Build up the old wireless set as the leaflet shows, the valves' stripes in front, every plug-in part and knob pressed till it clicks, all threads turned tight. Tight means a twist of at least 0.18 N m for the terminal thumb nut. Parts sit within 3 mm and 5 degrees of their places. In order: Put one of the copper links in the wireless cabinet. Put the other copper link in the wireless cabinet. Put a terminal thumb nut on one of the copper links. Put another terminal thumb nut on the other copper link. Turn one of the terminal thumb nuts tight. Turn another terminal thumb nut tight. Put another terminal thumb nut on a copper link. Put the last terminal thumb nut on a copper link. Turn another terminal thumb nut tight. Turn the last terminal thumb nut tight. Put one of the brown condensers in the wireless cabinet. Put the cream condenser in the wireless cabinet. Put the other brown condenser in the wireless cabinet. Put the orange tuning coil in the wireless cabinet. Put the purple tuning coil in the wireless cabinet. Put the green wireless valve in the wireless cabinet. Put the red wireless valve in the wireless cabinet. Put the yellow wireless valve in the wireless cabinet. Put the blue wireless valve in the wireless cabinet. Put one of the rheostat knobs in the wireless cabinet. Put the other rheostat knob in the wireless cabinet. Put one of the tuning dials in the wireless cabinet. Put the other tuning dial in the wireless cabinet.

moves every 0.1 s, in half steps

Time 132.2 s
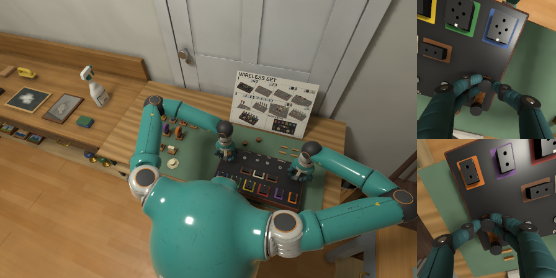C556 R579752361500600500417500556016t500482646i512515646m488516646e620674301 L501753389502600501400502510016t500516645i512485646m488482646e430675408

R499500503500484500500t500499500i500501500m500501500 L503500501500484500500t500501500i500499500m500499500
R499502503498468501500t500498500i500502500m500502500 L503500501500468500500t500502500i500498500m500498500
R499502503500438500500t500497500i500503500m500504500e498496507 L503500503500438500500t500503500i500496500m500497500e504496500
R499500503500410500500t500497499i500505500m500505500 L503502503500410500500t500503500i500495500m500496500
R501498502500396500500t500495499i500507500m500505500 L503500501500396500500t500506500i500493500
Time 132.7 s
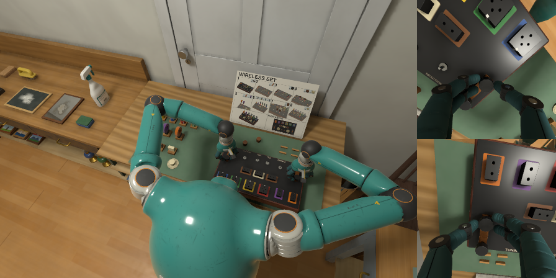C556 R579752361500600500401500515024t500478646i512518646m488520646e620673302 L501753390501600501406502466024t500521646i512481647m488479646e431675408

R500500500500390500500 L502500499500392500500t500506499i500495500
R502502499500392500500t500498500m500503500 L500500500500392500500t500503500
R500500500500392500500e500496500 L500500500500392500500e502498499
R500500500500392500500t500501500 L500500500499392498500
R500500500500392500500 L500500500499392498500
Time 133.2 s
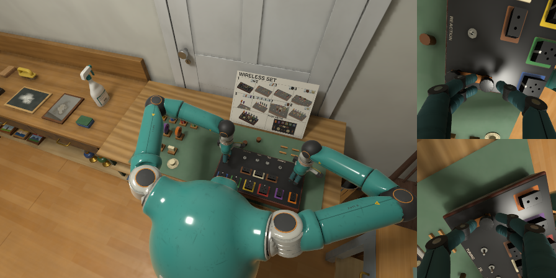C556 R579752361500600500435500424032t500475645i512523646m488524646e620673302 L502753390500600501478501402032t500525646i512476647m488477646e431675408

R500502500500392500500 L500502500500392500500
R500500500500392500500e500496500 L500500500500392500500e504496500
R500500500500394500500 L500500500500394500500
R500498500500394500500 L500500500500394500500
R500498500500392500500 L500500500500392500500
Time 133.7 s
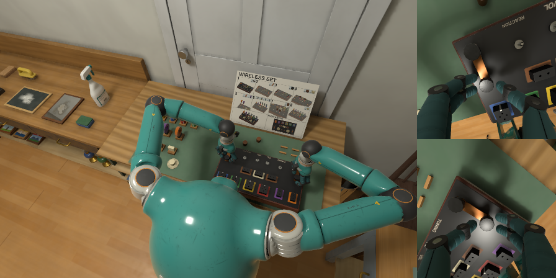C556 R579752361500600500538500408031t500475645i512523646m488524646e620674302 L502753390500600500577500437032t500525646i512476647m488477646e431676409

R500500500500392500500 L499500498500392500500
R500502500500392500500e500496500 L500500500500392500500
R500500500500392500500 L500500500500392500500
R500500500500392500500 L500500500500394500500
R500500500498392501500 L500500500500394500500e497496499
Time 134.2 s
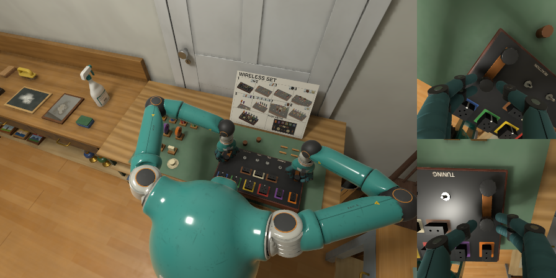C556 R579752361500600499599500483031t500475645i512523646m488524646e620674302 L502753390500600499595500531032t500525646i512476647m488477646e431677409

R500500500498394501500 L500500500500394500500
R500500500501394502500 L500500500500392500500
R500502500501392502500e500496500 L500502500500392500500
R500498500500390500500 L500498500500392500500
R500498500500392500500 L500498500500392500500
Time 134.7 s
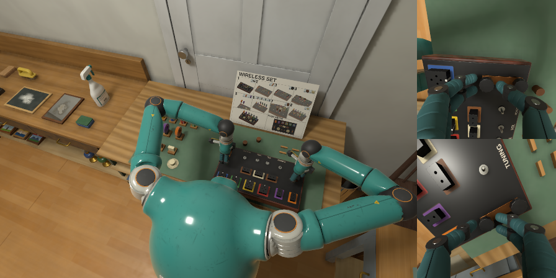C556 R579752361500600499575501567031t500475645i512523646m488524646e620673303 L502753390501600499535500594032t500525646i512476647m488477646e430677409

R500500500500392500500 L500500500500392500500e497496499
R500502500500392500500 L500502500500392500500
R500500500500392500500 L500500500500392500500
R500500500500392500500 L500500500500392500500
R500500500500400500500e500496500 L500500500502400499500
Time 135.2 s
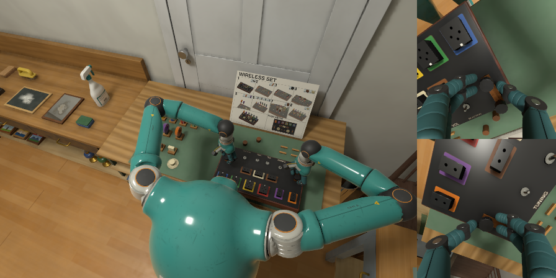C556 R579752361500600500475501597031t500475645i512523646m488524646e620674302 L502753390502600500433501574032t500525646i512476647m488477646e430677408

R500500500500436500500 L500500500500436500500
R500500500500476500500
L500500500500496500500
hold
hold
Rt500504500i500497500m500497500 Lt500495500i500504500m500503500
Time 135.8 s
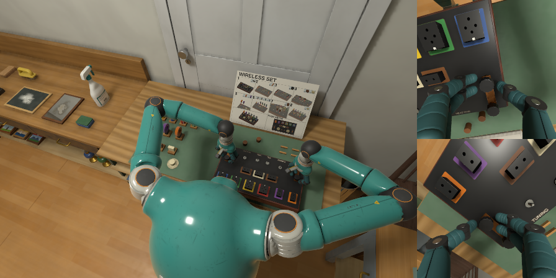C556 R579752361500600500457500590031t500475645i512523646m488524646e620673302 L502753390502600501419501559032t500525646i512476647m488477646e430677409

Rt500505500i500496500m500496500 Li500505500m500504500
Rt500505500i500496500 Lt500495500i500505500
Rt500505500i500496500m500496500 Lt500495500i500505500m500504500
Rt500499500i500496500m500496500 Lt500499500i500505500m500504500
Rt500499500i500496501m500496501 Li500505500m500504500
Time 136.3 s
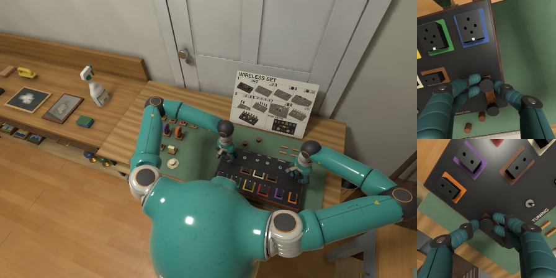C556 R579752361500600500457501590022t500480646i512519646m488519646e620673302 L501753390501600501420501559021t500520646i512482647m488481646e430677409

Ri500496500m500496500 Li500505500m500504500
Ri500495500m500496500 Li500501500m500504501
Ri500494500m500495500 Lm500501500
Rt500502500i500499500m500499500 Lt500493498i500505498m500503499
Rt500507498i500496498m500496498 Lt500487496i500509497m500507497
Rt500513495i500492496m500492496 Lm500507497
R502500499500504500500t500516493i500489495m500489495 L500500500500504500500t500488496i500510497m500508497
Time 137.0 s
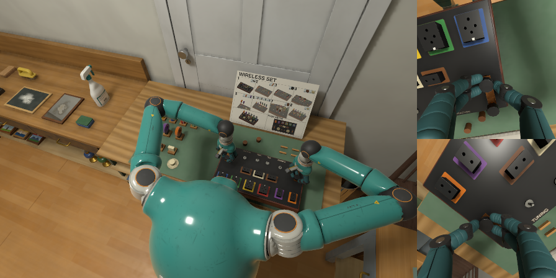C556 R579752361500600500457501590017t500480645i512514646m488514646e620674303 L501753390501600501420501560017t500519646i512485647m488485646e430677409

R500500500500528500500t500515494 L500500500500528500500
R500498500500556500500i500489496m500489496 L500500500500556500500e500494500
R500498500500580500500 L500500500500580500500
R500498500500596500500 L502500499500596500500
R500500500500602500500e499496503 L502500499500604500500
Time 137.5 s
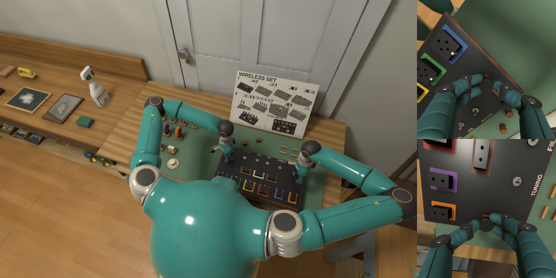C556 R579752361500600499521501598016t500481645i512513646m488514646e620674302 L502753390501600500473500596017t500519646i512486647m488485646e430677409

R500500500500604500500 L502500499500606500500e502494499
R500498500500606500500 L500500500500606500500t500487495i500511496m500509497
R500498500500606500500 L502500499500606500500t500485494i500512495m500510496
R500500500500606500500 L502500499500606500500t500484494i500513495
R500500500500606500500 L502500499500606500500m500511496
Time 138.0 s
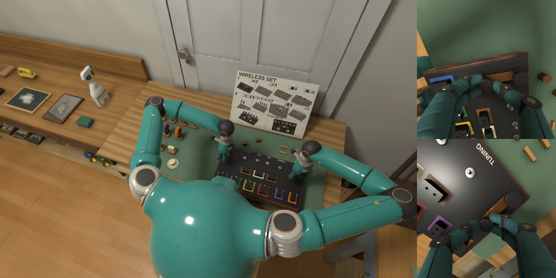C556 R579752361500600499593501537016t500481645i512513646m488514646e620674302 L502753390501600499565500576016t500519646i512486647m488485646e430677408

R500498500500606500500 L502500499500606500500e504494500
R500498500500606500500e500494500 L502500499500606500500
R500498500500606500500 L499500498500606500500
R500500500500606500500 L499498498500606500500
R500500500500606500500 L499500498500606500500
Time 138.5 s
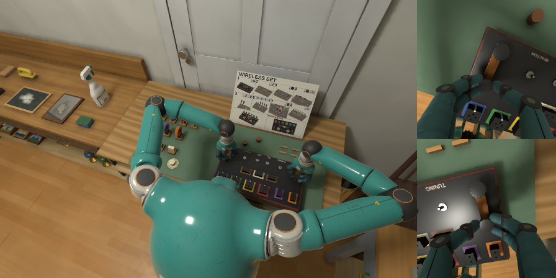C556 R579753361499600499587500451016t500481645i512513646m488514646e620674302 L502753390500600500600500497016t500518646i512486647m488485646e431676409

R500498500500606500500 L500500500500606500500e502496499
R500498500500604500500 L500500500500606500500
R500500500500606500500e498494501 L500500500500606500500
R500500500500606500500 L500500500500606500500
R500498500500606500500 L500500500500606500500
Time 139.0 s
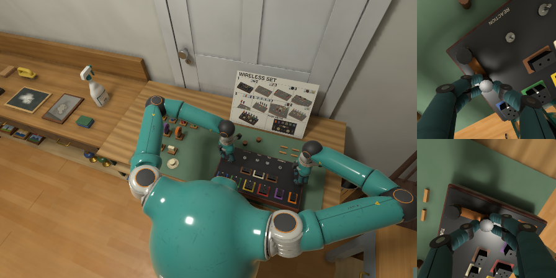C556 R579753361499600500498500400016t500481645i512513646m488515646e620673302 L502753390500600501544500410016t500518646i512486647m488485646e431676408

R500500500499606498500 L500500500500606500500
R498500501499606498500 L500500500500604500500e500494500
R498498501500606500500 L500500500500606500500
R500498500500606500500e500494500 L500500500500606500500
R500500500500606500500 L500500500500606500500
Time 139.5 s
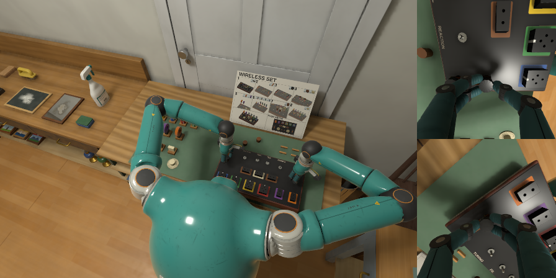C556 R579753361500600500421500439016t500481645i512513646m488515646e620674302 L502753390501600501459501409016t500518646i512486647m488485646e431676408

R498500501500606500500 L500500500500606500500
R500498500500606500500 L500500500501606502500e502494499
R500500500500604500500 L500500500501606502500
R500500500499606498500 L501500502500606500500
R500498500499598498500e498496505 L501500502500598500500
